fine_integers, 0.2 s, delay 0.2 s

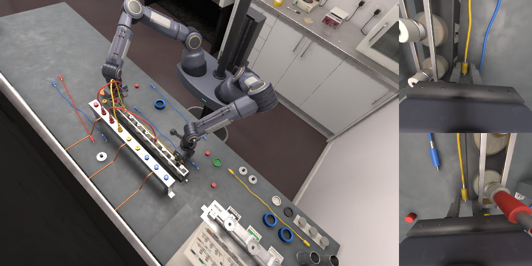R 553 -243 19, 0 0 -100, 100 2 0, 26. L 537 234 15, 16 0 -99, -99 -3 -16, 20. Base. Camera 904 463 956, -49 -24 -84, -67 72 18
55340,-24256,1881,21945,22480,93,2607,53699,23386,1531,-21667,21103,-1710,2032,0,0,0

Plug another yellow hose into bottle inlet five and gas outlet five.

55353,-24255,1498,21973,22504,-11,1913,53717,23392,1532,-21669,21098,-1709,32,8,-11,0
